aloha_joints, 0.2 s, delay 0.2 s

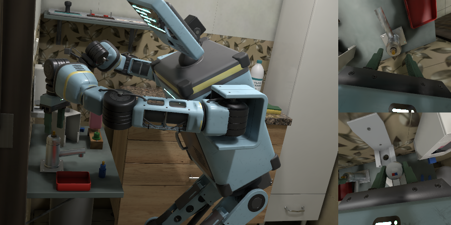R joints 99 70 -54 129 -118 87 57, 517 -330 984, 61 -4 -79, -6 -100 0, 41. L joints 117 -9 -76 57 -101 100 -155, 555 -87 916, 0 0 -100, 64 77 0, 58. Torso joints 359. Base. Camera 672 1279 1441, -35 -89 -30, -94 32 14
[2.042, -0.151, -1.330, 0.994, -1.758, 1.747, -2.712, 0.53, 1.736, 1.213, -0.945, 2.254, -2.065, 1.522, 1.002, 0.37, 0.359, 0.000, 0.000, 0.000]

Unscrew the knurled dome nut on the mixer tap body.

[1.986, -0.146, -1.367, 1.008, -1.785, 1.694, -2.704, 0.52, 1.736, 1.213, -0.945, 2.255, -2.064, 1.522, 1.002, 0.28, 0.359, 0.000, 0.000, 0.000]
